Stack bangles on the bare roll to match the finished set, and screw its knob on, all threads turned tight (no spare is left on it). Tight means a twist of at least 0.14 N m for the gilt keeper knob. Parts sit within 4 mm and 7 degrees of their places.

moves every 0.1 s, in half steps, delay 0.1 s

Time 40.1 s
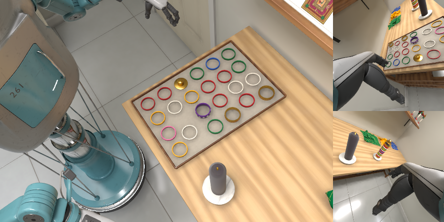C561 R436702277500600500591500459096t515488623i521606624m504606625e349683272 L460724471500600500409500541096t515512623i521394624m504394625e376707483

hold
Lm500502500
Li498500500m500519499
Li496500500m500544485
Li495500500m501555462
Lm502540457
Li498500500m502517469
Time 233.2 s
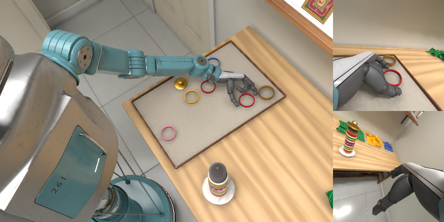C561 R477701198500600500597500476096t515488623i521606624m504606625e387680198 L535773406539560431413500451047t516496625i515411625m507456574e439707408

Lt499490500i500505500
Lt498501500
Lt499498500i500505500m500500499
Lt499497500i500507500m500500497
hold
Lt498495499m500500497
Lm500500497
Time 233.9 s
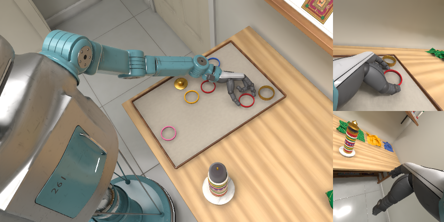C561 R477701198500600500597500476096t515488623i521606624m504606625e387680198 L535773406540560431413500451036t517489625i516420626m507456571e439707408

hold
Lt499494500i500507499m500500497
hold
L498502500
L500490498500502502500m500499498
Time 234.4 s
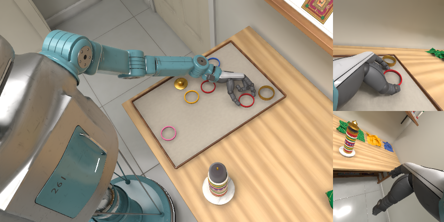C561 R477701198500600500597500476096t515488623i521606624m504606625e387680198 L535773406540560431413500451036t517489625i516420625m507456567e439707408

L501474494500504500500
L504456480500510500500e480484538
L506448464500516500500e486476545
L509436445500522500500
L509430431500526500500
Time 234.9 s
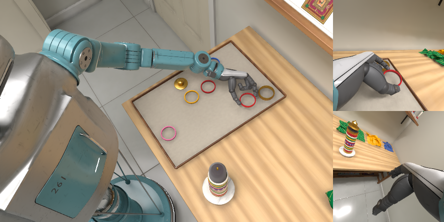C561 R477701198500600500597500476096t515488623i521606624m504606625e387680198 L536764400533561428409500458036t516489625i516420625m507455565e435704415

L508430422498530500500
L504432420498530500500
L502432420500528500500
L498432417500526500500
L494434417498524500500e533454527
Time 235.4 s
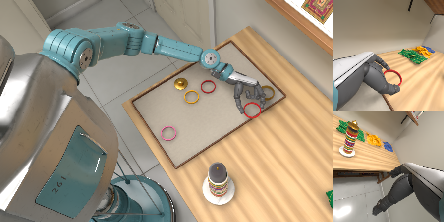C561 R477701198500600500597500476096t515488623i521606624m504606625e387680198 L537746380514561422402500482036t516489625i516420625m507455565e439695425

L490434417498522500500e536452524
L488434418500520500500e536454520
L482436418500518500500e535456513
L476438417500516500500e535454511
L472438419498514500500e531460507
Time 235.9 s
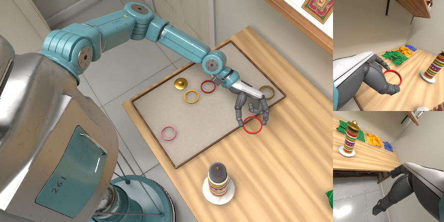C561 R477701198500600500597500476096t515488623i521606624m504606625e387680198 L533729358500561421400500501036t516489625i516420625m507455565e448682431

L466440420498512502500t502494500i500506500e522478502
L460442420498510502500e507504495
L452446421
L445448424
L437454429500498500500
